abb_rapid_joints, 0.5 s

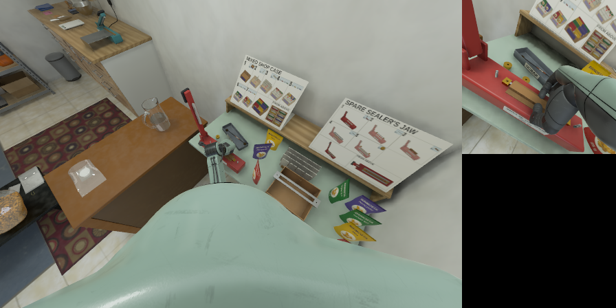R joints -4 5 98 -24 -74 51, 610 -25 805, 7 8 -99, 71 -70 0, 6, tips 24 38 128, 24 72 129, 8 54 75, -14 52 67. Torso joints 680. Camera 97 -8 1644, 51 -6 -86, -12 -99 0
MoveAbsJ [-4.1,4.8,98.0,-24.2,-74.1,51.3], vmax, fine, tool0;
g_MoveTo 5.9;
Set_thumb [24.0,38.1,128.1];
Set_index [24.1,71.9,129.5];
Set_middle [8.3,54.2,75.3];
Set_ring [-14.2,51.5,67.3];
Set_torso [680.0];

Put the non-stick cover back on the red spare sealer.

MoveAbsJ [-4.1,4.8,97.7,-24.3,-73.8,51.4], vmax, fine, tool0;
g_MoveTo 12.0;
Set_thumb [24.0,32.6,128.5];
Set_index [23.6,76.8,129.5];
Set_middle [8.4,53.4,76.0];
Set_ring [-14.2,51.6,67.2];
